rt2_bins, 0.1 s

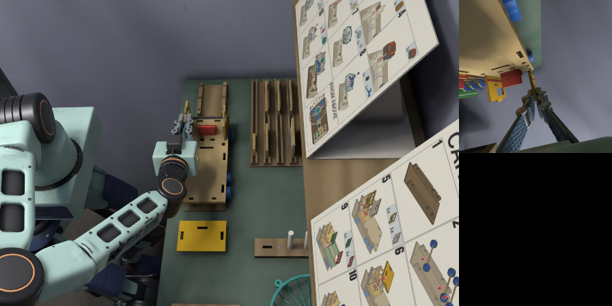R 314 168 114, 0 95 -30, -100 0 0, 5. Base. Camera 515 -562 1024, -8 57 -82, 100 3 -7

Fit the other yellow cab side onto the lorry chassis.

0 128 128 126 128 128 128 255 128 128 128
